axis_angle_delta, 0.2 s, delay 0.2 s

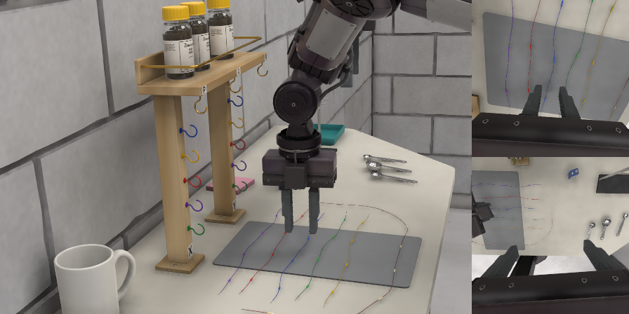R 418 -296 1107, 0 0 -100, 0 -100 0, 110. L 476 -85 901, 0 0 -100, -100 1 0, 29. Camera 301 915 1338, 26 -92 -30, -97 -25 -5

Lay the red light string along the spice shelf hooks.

right position: 0.0 0.0 0.0; rotation: -0.84 -0.54 -0.03 0.1
left position: 3.0 -0.3 -2.1; rotation: 0.22 0.34 -0.91 0.5
